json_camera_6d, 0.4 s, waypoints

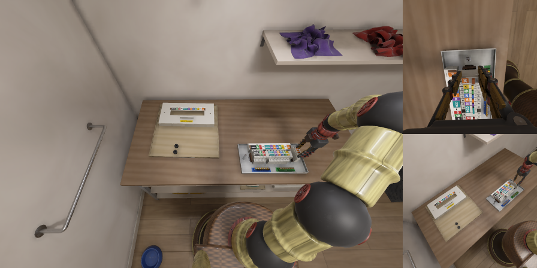R 582 99 909, 1 54 84, 0 84 -54, 44. Base. Camera 1759, 0 -54 -84
{"arm": {"position": [0.582, 0.099, 0.909], "rotation": [1.000, -0.006, -0.003, 0.003, 0.841, -0.541], "gripper": 0.044}, "base": [0.000, 0.000, 0.000]}

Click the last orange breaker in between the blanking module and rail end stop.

{"arm": {"position": [0.576, 0.098, 0.912], "rotation": [1.000, 0.005, 0.015, 0.004, 0.836, -0.549], "gripper": 0.033}, "base": [0.000, 0.000, 0.000]}
